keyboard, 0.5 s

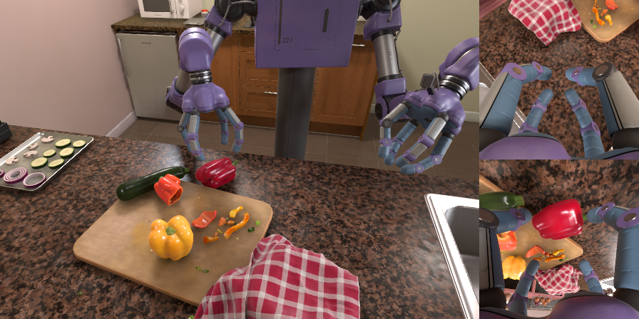R -88 498 739, 11 95 -30, 92 -22 -34, 124, tips 0 -72 179, 72 0 179, 0 72 179, -71 0 178. L 347 426 571, -61 68 -42, -79 -48 38, 39, tips 0 29 179, 30 0 179, 0 -30 179, -30 0 179. Camera 618, -1 59 81, 100 2 0

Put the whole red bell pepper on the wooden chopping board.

R> d2 f39 s1 i2 e1 z2 ring -2 0 0
